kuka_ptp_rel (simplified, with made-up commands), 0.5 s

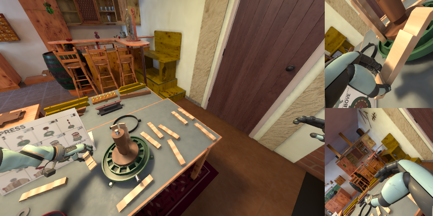R joints -2 40 55 115 142 -87 75, 338 -423 390, 21 98 3, 98 -21 -1, 42, tips 13 12 105, 20 67 105, 6 67 105. L joints 78 94 -117 104 13 15 65, 417 381 86, 6 -13 -99, -82 57 -12, 25, tips 13 -19 104, 20 -56 106, 5 -57 104. Torso joints 249. Base. Head 0 32. Camera 133 -12 629, 78 0 -62, 0 -100 -1

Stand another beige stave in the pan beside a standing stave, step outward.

R: GRIP(42.4)
L: PTP_REL {A1 3.44, A2 -6.59, A3 -3.04, A4 -12.14, A5 -5.86, A6 24.14, A7 12.41}
L: GRIP(10.2)
L: SET_thumb({thumb_x -0.3, thumb_y 6.1, thumb_z 2.4})
L: SET_index({index_x 0.4, index_y -2.4, index_z 0.6})
L: SET_middle({middle_x 0.3, middle_y -2.9, middle_z 1.0})
